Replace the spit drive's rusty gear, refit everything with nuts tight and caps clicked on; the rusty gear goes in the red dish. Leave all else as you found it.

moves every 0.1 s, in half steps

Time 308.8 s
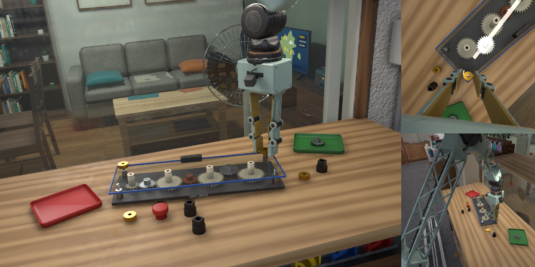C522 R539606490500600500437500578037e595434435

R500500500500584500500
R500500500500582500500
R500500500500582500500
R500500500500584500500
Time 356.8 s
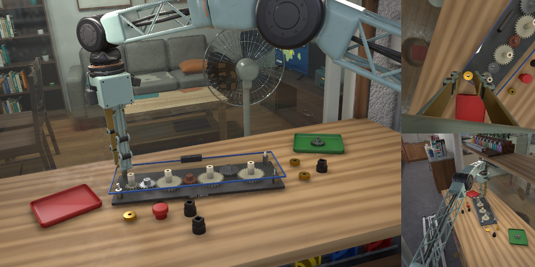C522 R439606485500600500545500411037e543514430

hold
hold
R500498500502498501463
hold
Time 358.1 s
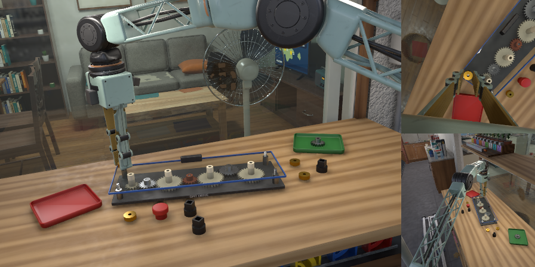C522 R439606485500600500562500422028e543513429

R500502500500416500500
R500502500500416500500
R500502500500416500500
R500502500500414500500
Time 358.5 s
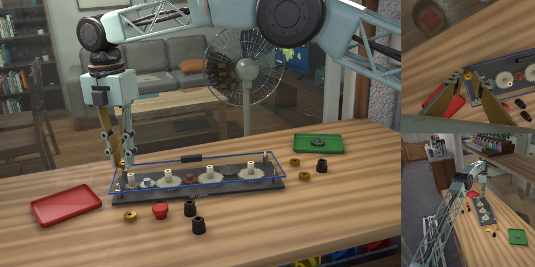C522 R439606484500600500596500472028e543513429

R500502500500416500500
R500502500500416500500
R500502500499416502500
R500502500499416502500
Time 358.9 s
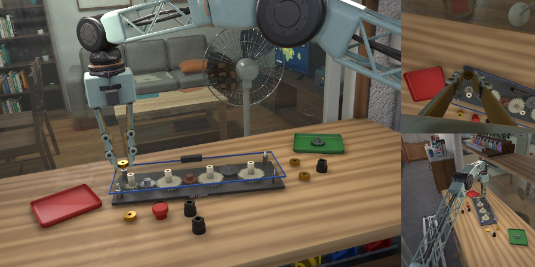C522 R439606484500600500594500534028e543513429

R499502502500416500500
R500502500500416500500
R500502500500416500500
R500502500500416500500
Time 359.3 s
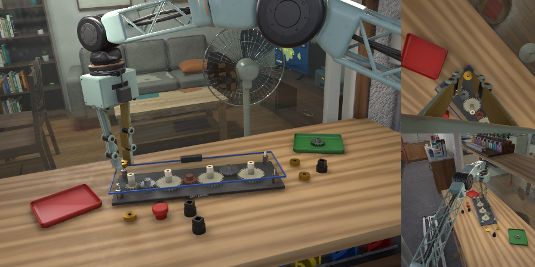C522 R439606485500600500557500582028e543513429

R500502500500416500500
R500502500500416500500
R498502499500416500500
R498502499500416500500
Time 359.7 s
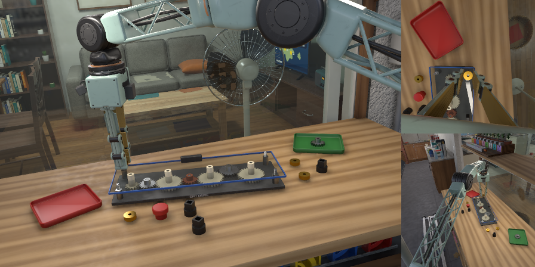C522 R439606485500600500498500600028e543513429

R500502500500416500500
R500502500500416500500
R500502500499418502500
R498502499500418500500
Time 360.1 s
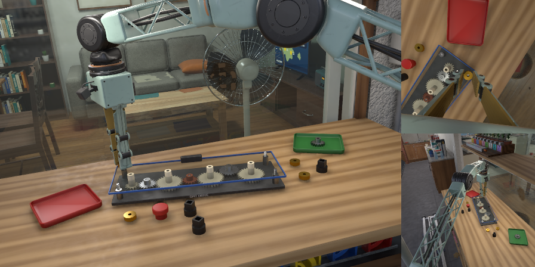C522 R439605485500600500441500581028e543513429

R498502499500416500500
R498502499500416500500
R500502500499416502500
R500502500500416500500
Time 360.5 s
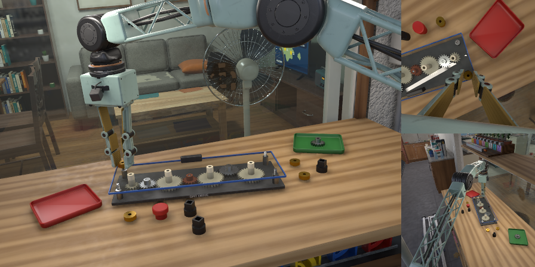C522 R439605484500600500405500531028e543513429

R500502500500416500500
R498502499500416500500
R500502500500416500500
R500502500500416500500
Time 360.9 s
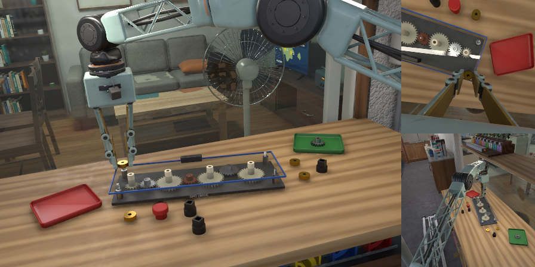C522 R439605484500600500405500470028e543513429

R500502500500416500500
R499500502500438500500
R500496500500472500500
R500494500
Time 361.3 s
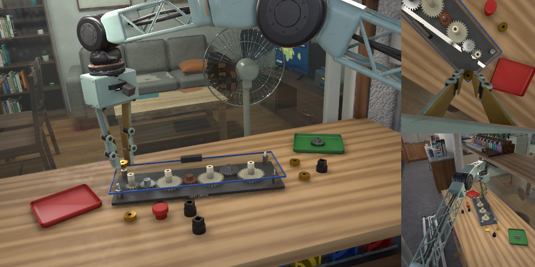C522 R439605485500600500426500432028e543513429

hold
hold
R500498500
R500490500
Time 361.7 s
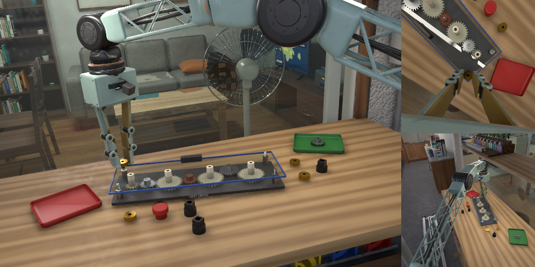C522 R439605485500600500426500433028e543513429

R499480494500504500500
R497476473500530500500
R493480447500558500500
R490486423500572500500
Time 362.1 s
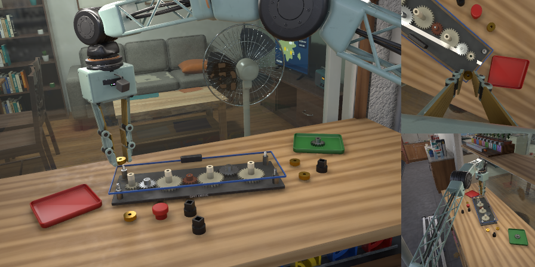C522 R438601479500600500413500450028e544509426

R488492409501572498500
R487498406500570500500
R487500403498570499500
R488498404497572501500
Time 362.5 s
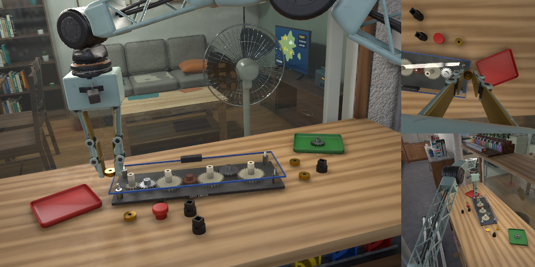C522 R436600460500600501400500501028e544499414

R487502406497572501500
R488512412498572499500
R490536423498574499500
R492556441497574501500
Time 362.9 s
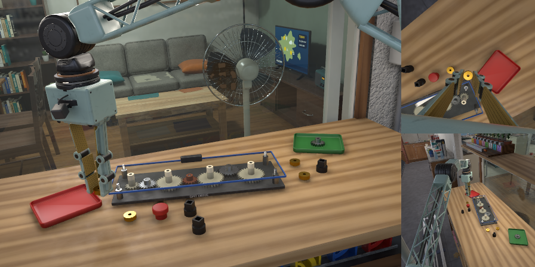C522 R433603441500600501415500552028e543495404

R496562468497576501500
R499550487497568501500
R501540498499540502500
R500526500
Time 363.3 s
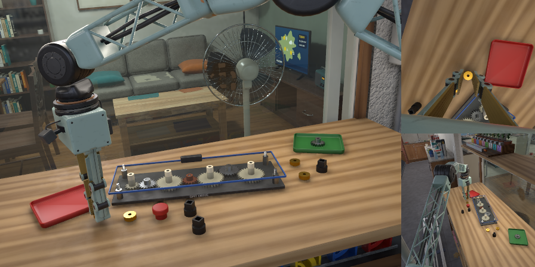C522 R433615436501600500446500584028e541498402

R499514502
R500508500500500500516
hold
R500500500
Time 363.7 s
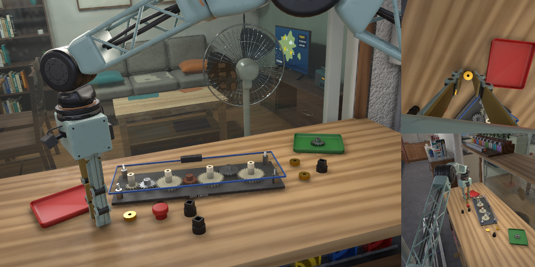C522 R433617436500600500446500584037e541498402

hold
hold
hold
R500482500
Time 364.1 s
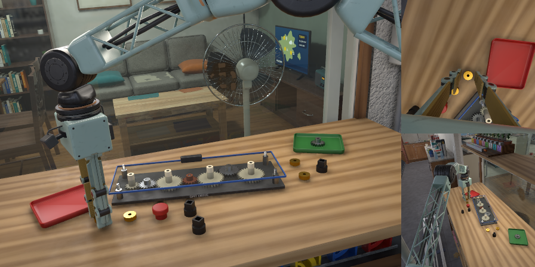C522 R433617437500600500446500584044e541498402

R500462500
R500436500
R500424500
R500422500
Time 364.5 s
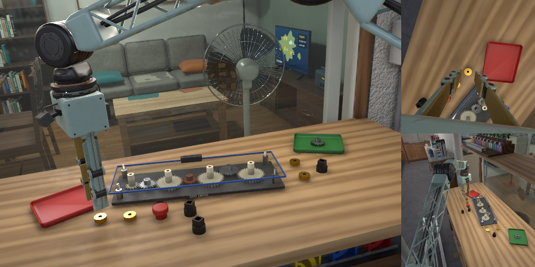C522 R433603437499600500446499584044e543494402

R500434500
R500452500
R500466500
R500482500
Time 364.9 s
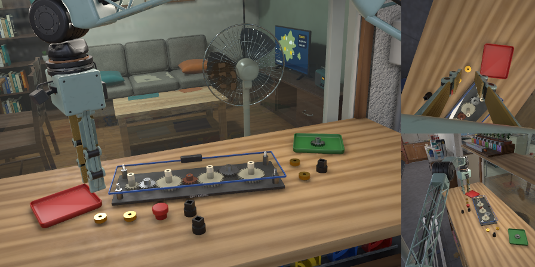C522 R433593437500600500446500584044e545492401

R500496500
hold
hold
hold
B500499500
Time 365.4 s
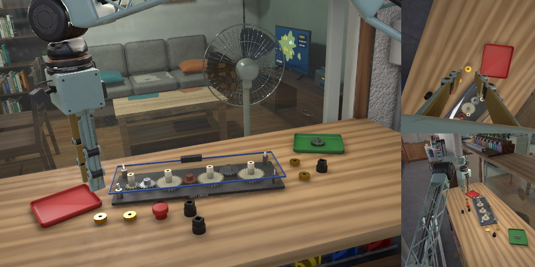C522 R433593437500600500446500584044e544492401

B500493500
B500481500
B500466500
B500454500
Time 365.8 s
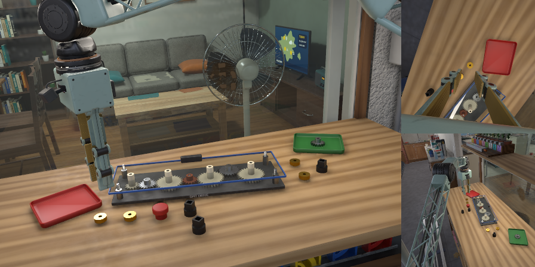C522 R439593438501600500446500584044e551493403

B500446500
B501442501
B501441501
B500445500
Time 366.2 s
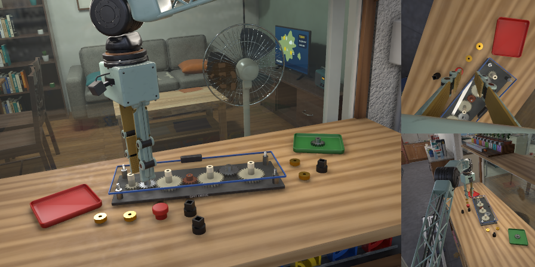C522 R463593444500600500446500584044e574492409

B499453500
B500464500
B500477500
B500490500
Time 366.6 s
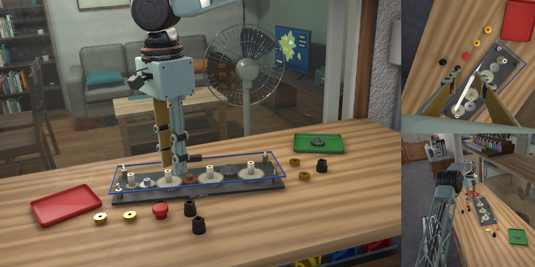C522 R479593448499600500446500584044e591491413

hold
hold
hold
hold
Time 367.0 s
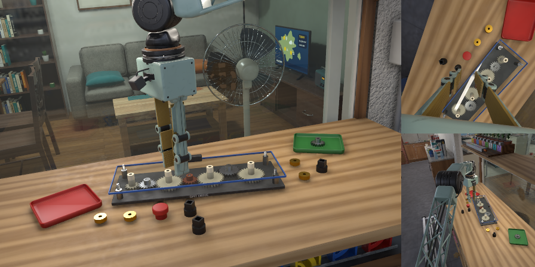C522 R479593448500600500446500584044e590492413

hold
hold
R504502519500512500488
R509506543500522500500
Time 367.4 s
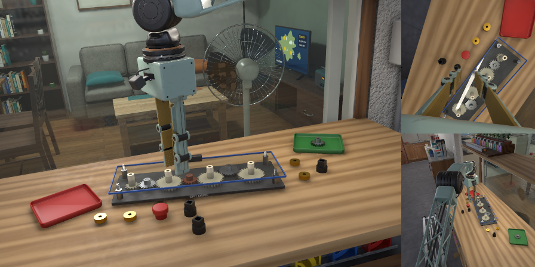C522 R479593450500600501451500587044e590492413

R514510571500528500500
R517512585500528500500
R519514596500528500500
R518516597500526500500
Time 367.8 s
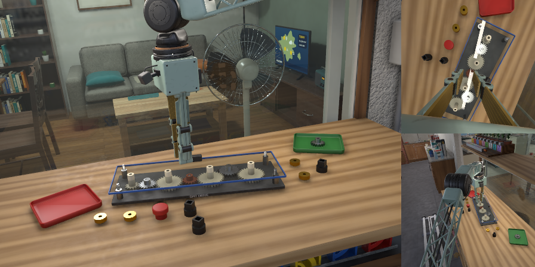C522 R483596469500600500470500595032e591496423

R517514595500526500500
R516512589502528501500
R514514571502528501500
R511514551503526499500
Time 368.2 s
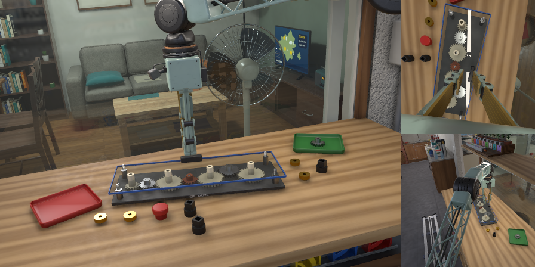C522 R486599486500600499490501599032e592503434

R505514525503516499500
R502512508
R500508500
hold
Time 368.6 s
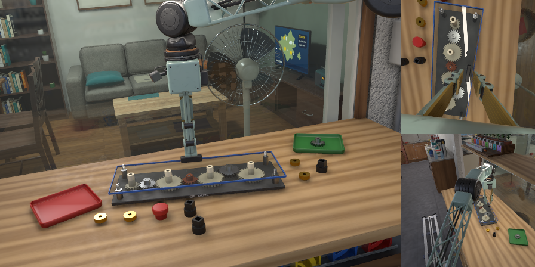C522 R486601488500600500494500600032e591504436

R500502500
hold
R500500500
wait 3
R500512500
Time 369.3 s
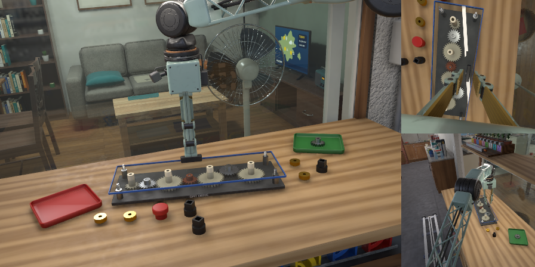C522 R486601488500600500494500600032e592504436

R500524500
R498528499
R500522500
R500514500
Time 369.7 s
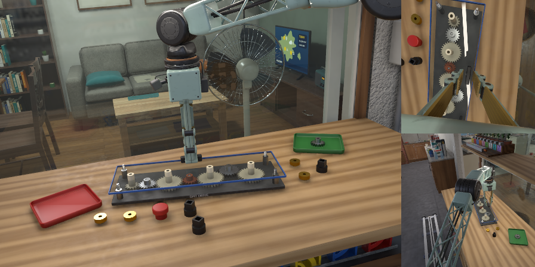C522 R486606488500600500494500600032e591505436

R500508500
hold
R500500500
R500500500500500500468
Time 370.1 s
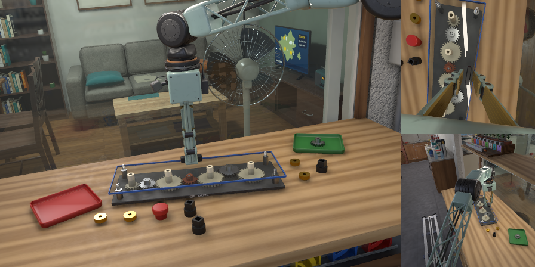C522 R486607488500600500494500600032e591505436

hold
hold
hold
hold
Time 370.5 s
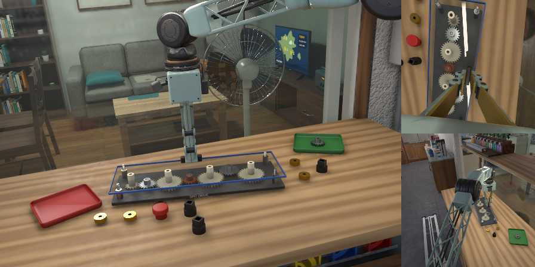C522 R486607488500600500494500600013e591505436

hold
hold
hold
R500492500
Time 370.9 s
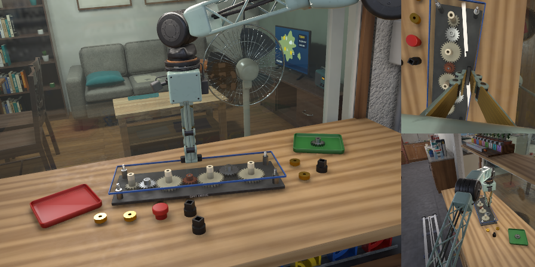C522 R486607488500600500494500600013e591505436

R500484500
R500470500
R504462498
R525464485497496501500
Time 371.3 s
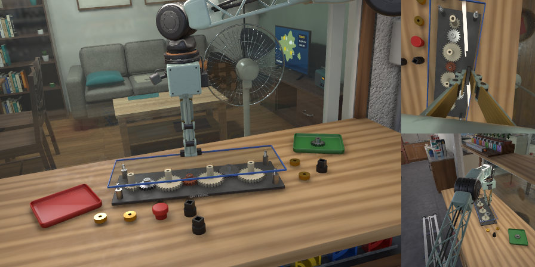C522 R487601487500600501494499600013e592504435

R548470470497492501500
R572480455498490499500
R585488447498490499500
R590494443498490496500
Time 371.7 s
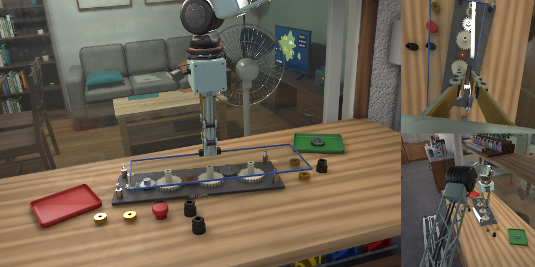C522 R502599478497600502487498599013e604483428

R590492443496492495500
R589496442495492494500
R589496442495490494500
R589496442495490494500
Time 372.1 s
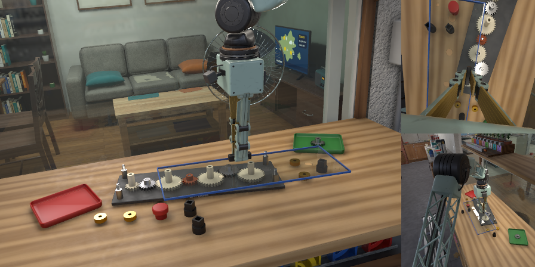C522 R521599466497600501480498598013e618465420

R589496442496492495500
R590498443496492495500
R587498444496490495500
R585504447496490492500
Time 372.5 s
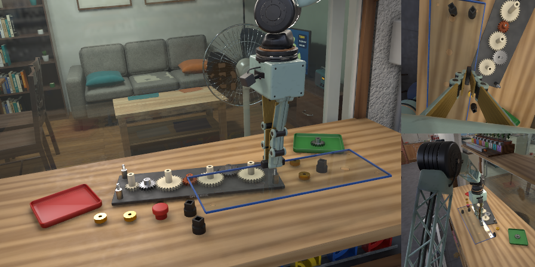C522 R540599454497600502473498596013e631452412

R577512451496492492500
R555526465496492495500
R531536480496492495500
R510544492496494495500
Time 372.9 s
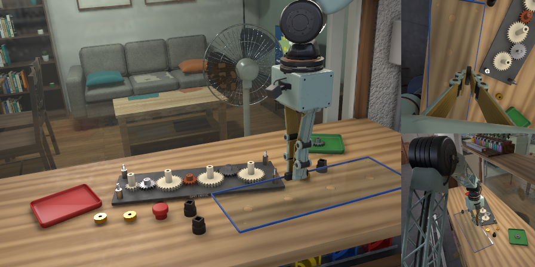C522 R550605448499600501467499594013e637448409

R501544498
R500538500
R500532500
R500524500
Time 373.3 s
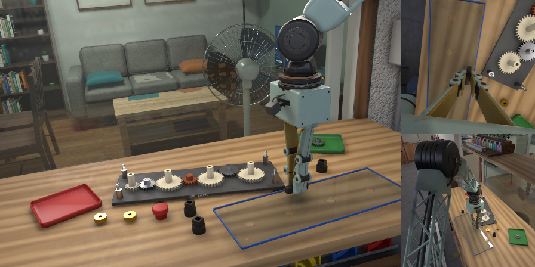C522 R550614448500600500467499594013e632451411

R500518500
R501510498
R501508498498500499519
R500504500
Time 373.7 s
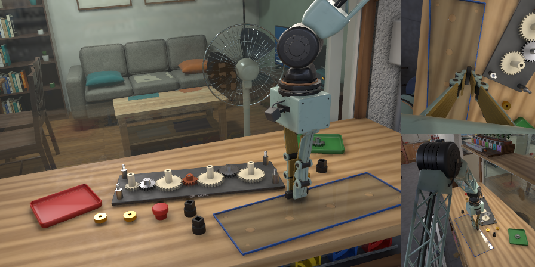C522 R550616448500600500467500594013e631453412

hold
hold
hold
hold
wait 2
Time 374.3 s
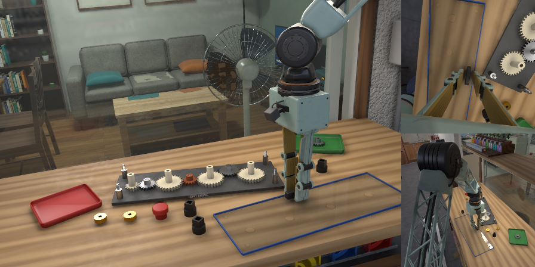C522 R550616448500600500467500594032e630453412

R500482500
R500462500
R500438500
R500428500
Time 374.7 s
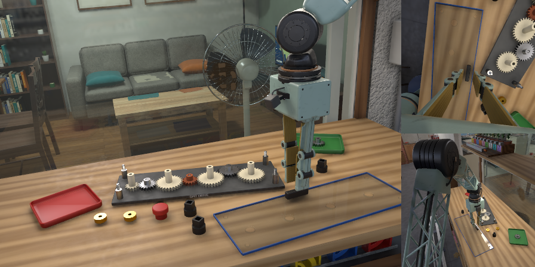C522 R550607448500600500467500594032e634450410

R500426500
R500434500
R500452500
R500466500
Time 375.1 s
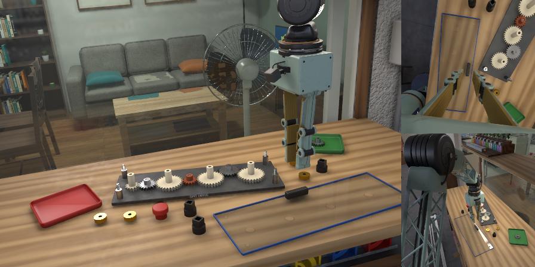C522 R550594448500600500467500594032e640445408

R500484500
hold
hold
hold
hold
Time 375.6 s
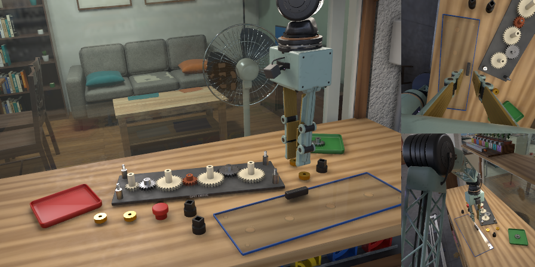C522 R550593448500600500467500594032e641445407

B500504500
B500514500
B500529500
B500542500
